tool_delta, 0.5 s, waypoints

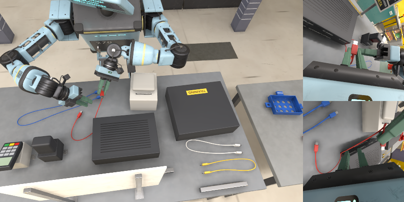R -275 853 499, 61 78 12, 77 -62 16, 25. L -204 812 538, -31 63 -71, -81 -57 -15, 16. Base. Camera 1012, 4 85 52, 100 -5 0

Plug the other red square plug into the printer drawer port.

R509408512567502496500 L505508495500500500485 B500500500
